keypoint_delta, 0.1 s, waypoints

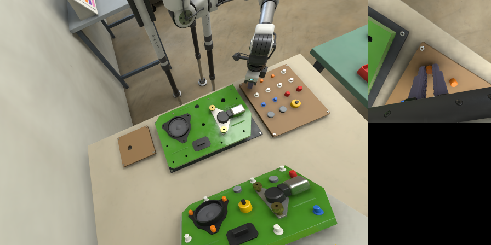R 171 688 469, 0 100 0, 41 1 91, 12. Base. Camera 705, -18 90 40, 98 20 0

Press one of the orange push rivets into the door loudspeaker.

R482460492505501510495501489 B500500500
